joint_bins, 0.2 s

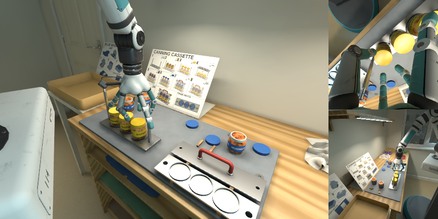R joints -37 24 125 0 31 19, 395 255 950, 0 0 -100, 95 31 0, 64, tips 0 -40 146, 110 -36 132, 24 32 147, -24 33 146, -113 -36 129. Torso joints 753. Base. Camera 227 -247 1252, 43 76 -48, 87 -49 -1

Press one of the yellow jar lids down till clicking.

129 128 128 131 128 129 75 128 134 128 128 128 128 125 124 128 131 124 128 128 128 128 128 128 128 128
